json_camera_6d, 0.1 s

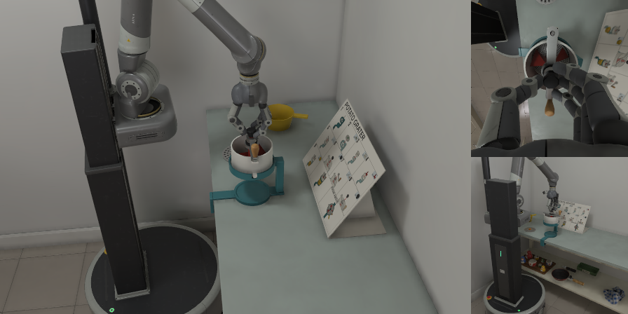R 48 -92 1688, 3 80 60, 100 -8 5, 26, tips 0 -23 175, 30 14 176, 0 27 179, -30 16 176. Base. Camera 1212, -3 -80 -60
{"arm": {"position": [0.048, -0.092, 1.688], "rotation": [-0.083, -0.591, 0.802, 0.996, -0.077, 0.046], "gripper": 0.026, "thumb": [0.000, -0.023, 0.175], "index": [0.030, 0.014, 0.176], "middle": [0.000, 0.027, 0.179], "ring": [-0.030, 0.016, 0.176]}, "base": [0.000, 0.000, 0.000]}

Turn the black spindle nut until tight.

{"arm": {"position": [0.050, -0.093, 1.689], "rotation": [0.330, -0.571, 0.752, 0.943, 0.172, -0.284], "gripper": 0.011, "thumb": [0.000, -0.015, 0.173], "index": [0.030, 0.016, 0.176], "middle": [0.000, 0.016, 0.176], "ring": [-0.030, 0.018, 0.176]}, "base": [0.000, 0.000, 0.000]}
